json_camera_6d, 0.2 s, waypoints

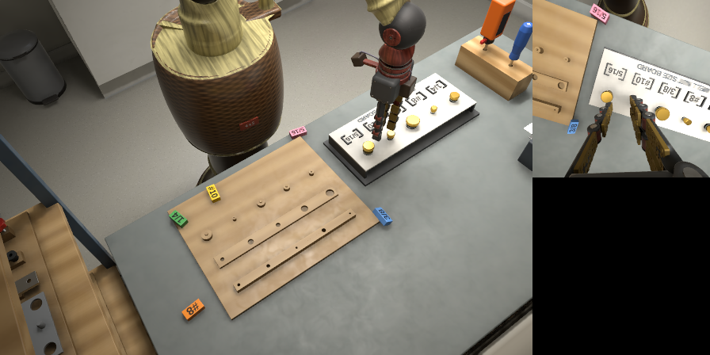R 273 -119 1010, 9 57 82, 59 -69 42, 35. Base. Camera 891, -9 -57 -81
{"arm": {"position": [0.273, -0.119, 1.010], "rotation": [-0.804, -0.441, 0.398, 0.587, -0.692, 0.419], "gripper": 0.035}, "base": [0.000, 0.000, 0.000]}

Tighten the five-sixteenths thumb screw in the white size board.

{"arm": {"position": [0.264, -0.114, 1.008], "rotation": [-0.975, 0.218, -0.050, -0.206, -0.790, 0.578], "gripper": 0.035}, "base": [0.000, 0.001, 0.000]}
